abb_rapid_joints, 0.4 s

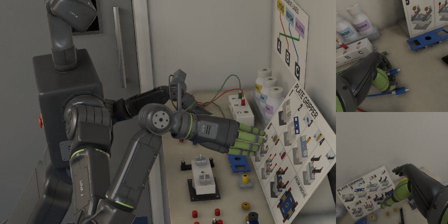R joints -21 61 68 139 -109 79 -89, 369 -393 345, 67 51 -54, 63 -77 5, 96, tips 15 -12 123, 21 106 124, 4 106 125, -13 107 122, -28 104 102. L joints 19 26 -21 107 37 -74 27, 487 136 -4, -7 -33 -94, -99 14 2, 11, tips 18 -29 106, 18 -66 107, 6 -44 74, -10 -40 66, -21 -39 60. Torso joints 443. Base. Camera -58 -1398 967, 22 86 -46, 96 -28 -6
T_ROB_R: MoveAbsJ [-21.4,61.2,68.0,139.0,-109.0,79.0,-89.4], vmax, fine, tool0;
T_ROB_R: g_MoveTo 96.0;
T_ROB_R: Set_thumb [14.9,-12.0,123.1];
T_ROB_R: Set_index [21.1,105.6,124.2];
T_ROB_R: Set_middle [3.9,106.3,125.3];
T_ROB_R: Set_ring [-12.5,106.7,121.6];
T_ROB_R: Set_little [-28.2,104.3,102.2];
T_ROB_L: MoveAbsJ [18.9,25.9,-20.6,107.0,36.7,-73.6,26.9], vmax, fine, tool0;
T_ROB_L: g_MoveTo 11.0;
T_ROB_L: Set_thumb [17.6,-28.6,106.4];
T_ROB_L: Set_index [17.6,-65.6,107.0];
T_ROB_L: Set_middle [6.5,-43.8,74.0];
T_ROB_L: Set_ring [-9.7,-40.1,66.1];
T_ROB_L: Set_little [-21.1,-38.9,59.7];
Set_torso [443.1];
Set_base [0.0,0.0,0.0];

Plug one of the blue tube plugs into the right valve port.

T_ROB_L: MoveAbsJ [18.8,25.8,-20.7,106.8,36.7,-73.6,26.9], vmax, fine, tool0;
T_ROB_L: g_MoveTo 4.1;
T_ROB_L: Set_thumb [17.6,-33.6,106.4];
T_ROB_L: Set_index [17.6,-61.6,108.1];
T_ROB_L: Set_middle [6.5,-43.8,74.2];
T_ROB_L: Set_ring [-9.7,-40.0,65.5];
T_ROB_L: Set_little [-20.9,-38.8,59.7];
Set_base [0.0,0.2,0.0];
